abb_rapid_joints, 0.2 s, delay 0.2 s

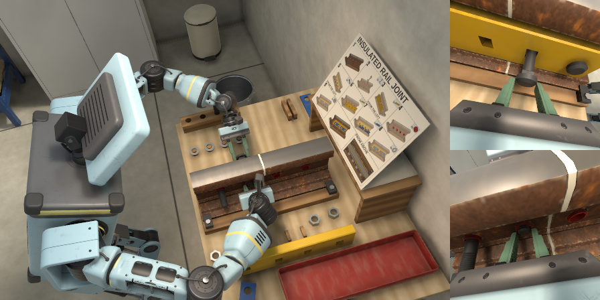R joints 106 32 -95 80 -47 44 -67, 573 -24 99, 0 81 -58, 100 0 0, 28. L joints 107 43 -93 83 -51 52 -67, 572 127 97, 2 -75 -66, -100 -3 1, 41. Torso joints 409. Base. Camera 452 -762 1316, 5 61 -79, 97 -23 -12
T_ROB_R: MoveAbsJ [106.2,31.9,-95.0,80.3,-47.0,43.9,-67.2], vmax, fine, tool0;
T_ROB_R: g_MoveTo 28.3;
T_ROB_L: MoveAbsJ [106.7,43.1,-93.4,83.3,-51.1,51.8,-67.1], vmax, fine, tool0;
T_ROB_L: g_MoveTo 41.4;
Set_torso [409.3];
Set_base [0.0,0.0,0.0];

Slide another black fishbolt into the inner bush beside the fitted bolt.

T_ROB_R: MoveAbsJ [106.4,31.9,-95.0,80.5,-47.1,43.8,-67.0], vmax, fine, tool0;
T_ROB_L: MoveAbsJ [111.3,37.1,-97.7,81.4,-50.9,53.0,-60.0], vmax, fine, tool0;
T_ROB_L: g_MoveTo 27.0;
Set_torso [408.3];
